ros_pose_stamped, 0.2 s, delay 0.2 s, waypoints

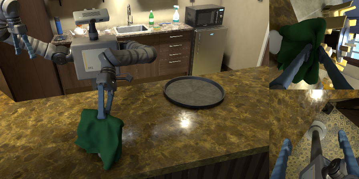R 327 -354 289, 0 0 -100, -66 -75 0, 124. L 829 52 184, 79 -18 -59, 51 -36 78, 12. Camera 1439 109 645, -86 9 -51, 14 99 -5
right_pose: {position: {x: 0.3265, y: -0.3541, z: 0.2894}, orientation: {x: -0.936, y: 0.353, z: -0.001, w: 0.001}}
right_gripper: {position: 0.1240}
left_pose: {position: {x: 0.8292, y: 0.0522, z: 0.1842}, orientation: {x: 0.758, y: 0.470, z: 0.320, w: 0.319}}
left_gripper: {position: 0.0115}

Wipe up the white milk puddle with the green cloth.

right_pose: {position: {x: 0.3262, y: -0.3540, z: 0.2895}, orientation: {x: -0.936, y: 0.353, z: -0.001, w: 0.001}}
left_pose: {position: {x: 0.8251, y: 0.0528, z: 0.1191}, orientation: {x: 0.758, y: 0.467, z: 0.320, w: 0.323}}
left_gripper: {position: 0.0060}
